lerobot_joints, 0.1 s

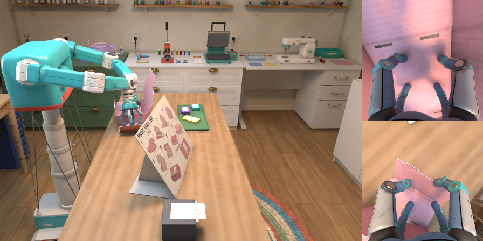R joints 80 34 -90 88 73 -90 -103, 457 -192 57, 11 -38 -92, -99 5 -15, 59, tips 0 -37 124, 37 0 122, 0 36 123, -36 0 123. L joints 70 21 -75 74 -105 81 108, 445 52 15, -1 0 -100, 74 67 -1, 80, tips 0 47 123, 48 0 123, 0 -47 123, -44 0 122. Torso joints 501. Base. Camera 565 -1668 773, 10 90 -43, 99 -10 1
{"right_j1.pos": 79.7, "right_j2.pos": 34.0, "right_j3.pos": -89.9, "right_j4.pos": 87.7, "right_j5.pos": 73.1, "right_j6.pos": -90.0, "right_j7.pos": -103.3, "right_grip.pos": 47, "right_thumb_x.pos": 0.0, "right_thumb_y.pos": -36.5, "right_thumb_z.pos": 123.6, "right_index_x.pos": 36.8, "right_index_y.pos": 0.0, "right_index_z.pos": 122.5, "right_middle_x.pos": 0.0, "right_middle_y.pos": 36.0, "right_middle_z.pos": 123.3, "right_ring_x.pos": -36.5, "right_ring_y.pos": 0.0, "right_ring_z.pos": 123.2, "left_j1.pos": 69.8, "left_j2.pos": 20.7, "left_j3.pos": -75.1, "left_j4.pos": 73.6, "left_j5.pos": -104.9, "left_j6.pos": 81.4, "left_j7.pos": 107.8, "left_grip.pos": 64, "left_thumb_x.pos": 0.0, "left_thumb_y.pos": 46.6, "left_thumb_z.pos": 123.3, "left_index_x.pos": 47.6, "left_index_y.pos": 0.0, "left_index_z.pos": 123.2, "left_middle_x.pos": 0.0, "left_middle_y.pos": -47.3, "left_middle_z.pos": 123.1, "left_ring_x.pos": -43.6, "left_ring_y.pos": 0.0, "left_ring_z.pos": 122.4, "t1.pos": 501.3, "forward.pos": 0.0, "left.pos": 0.0, "turn_left.pos": 0.0}

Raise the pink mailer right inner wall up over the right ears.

{"right_j1.pos": 78.7, "right_j2.pos": 35.2, "right_j3.pos": -89.0, "right_j4.pos": 88.3, "right_j5.pos": 73.1, "right_j6.pos": -87.3, "right_j7.pos": -104.2, "right_grip.pos": 54, "right_thumb_x.pos": 0.0, "right_thumb_y.pos": -44.5, "right_thumb_z.pos": 123.1, "right_index_x.pos": 16.2, "right_index_y.pos": 0.0, "right_index_z.pos": 116.4, "right_middle_x.pos": 0.0, "right_middle_y.pos": 44.5, "right_middle_z.pos": 123.3, "right_ring_x.pos": -44.5, "right_ring_y.pos": 0.0, "right_ring_z.pos": 123.2, "left_j1.pos": 68.8, "left_j2.pos": 20.2, "left_j3.pos": -76.2, "left_j4.pos": 72.5, "left_j5.pos": -105.5, "left_j6.pos": 80.9, "left_j7.pos": 107.5, "left_grip.pos": 66, "left_thumb_x.pos": 0.0, "left_thumb_y.pos": 46.5, "left_thumb_z.pos": 123.4, "left_index_x.pos": 51.0, "left_index_y.pos": 0.0, "left_index_z.pos": 124.1, "left_middle_x.pos": 0.0, "left_middle_y.pos": -50.8, "left_middle_z.pos": 124.0, "left_ring_x.pos": -34.6, "left_ring_y.pos": 0.0, "left_ring_z.pos": 123.4, "t1.pos": 500.4, "forward.pos": -0.1, "left.pos": 0.0, "turn_left.pos": 0.0}
